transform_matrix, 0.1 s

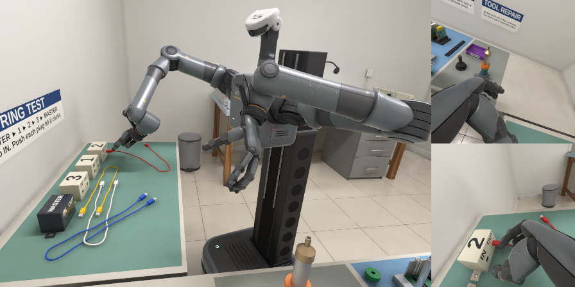R 599 -256 72, 75 -8 -66, -27 -94 -19, 17, tips 17 23 123, 26 70 125, 6 44 75, -13 40 66. L 394 372 251, 78 -12 -62, 18 -90 40, 96, tips 17 13 122, 29 -106 123, 6 -107 125, -18 -107 121. Base. Camera 616 847 506, -38 -85 -36, -92 39 5
right matrix: 0.607 -0.270 0.748 0.599 -0.320 -0.944 -0.081 -0.256 0.728 -0.190 -0.659 0.072; gripper: 0.017; thumb: 0.017 0.023 0.123; index: 0.026 0.070 0.125; middle: 0.006 0.044 0.075; ring: -0.013 0.040 0.066
left matrix: 0.605 0.180 0.775 0.394 0.425 -0.897 -0.124 0.372 0.673 0.404 -0.619 0.251; gripper: 0.096; thumb: 0.017 0.013 0.122; index: 0.029 -0.106 0.123; middle: 0.006 -0.107 0.125; ring: -0.018 -0.107 0.121
base: 0.000 0.000 0.000

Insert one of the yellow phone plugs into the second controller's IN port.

right matrix: 0.582 -0.122 0.804 0.603 -0.243 -0.970 0.029 -0.222 0.776 -0.212 -0.594 0.079; thumb: 0.017 0.023 0.124; index: 0.025 0.070 0.125
left matrix: 0.605 0.179 0.776 0.393 0.425 -0.897 -0.124 0.373 0.673 0.405 -0.619 0.251
base: 0.000 0.000 -0.001
